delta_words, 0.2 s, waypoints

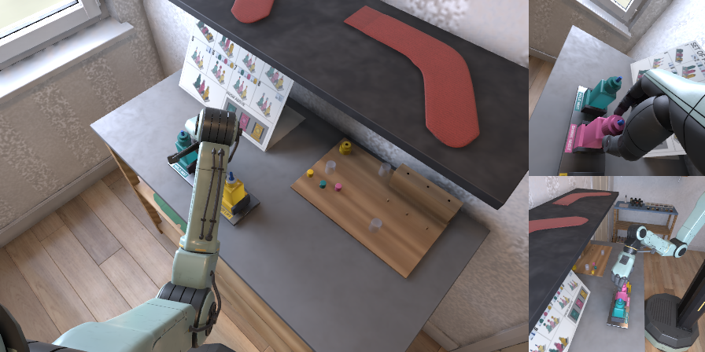R -160 753 562, 1 100 1, -40 0 91, 22, tips 20 27 148, 20 85 150, 8 52 89, -13 48 79. Base. Camera 888, -1 83 55, 100 1 0

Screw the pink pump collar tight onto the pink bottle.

R right 0 tipnear 1 ccw 20 close 1t500500500i500500500m500500501r500501500 B500500500
